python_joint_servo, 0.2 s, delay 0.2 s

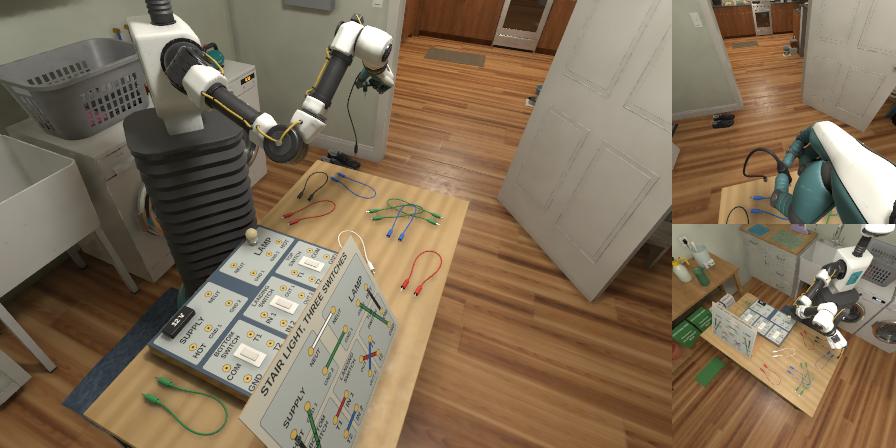R joints 44 54 104 90 -100 35, 470 -331 393, -17 56 -81, 98 15 -10, 2, tips 18 34 107, 18 58 108, 7 45 62, -10 43 55, -22 42 50. Torso joints 445. Base. Camera -119 -1245 830, 36 65 -67, 89 -46 3
arm.servo_j([0.776, 0.948, 1.816, 1.562, -1.746, 0.615])
arm.gripper.move(0.002)
arm.move_thumb(0.018, 0.034, 0.107)
arm.move_index(0.018, 0.058, 0.108)
arm.move_middle(0.007, 0.045, 0.062)
arm.move_ring(-0.010, 0.043, 0.055)
arm.move_little(-0.022, 0.042, 0.050)
torso.move(0.445)
base.move(0.000, 0.000, 0.000)

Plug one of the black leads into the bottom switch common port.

arm.servo_j([0.773, 0.949, 1.820, 1.578, -1.739, 0.611])
arm.gripper.move(0.000)
arm.move_thumb(0.018, 0.042, 0.102)
arm.move_index(0.019, 0.051, 0.104)
arm.move_ring(-0.010, 0.044, 0.055)
arm.move_little(-0.021, 0.042, 0.051)
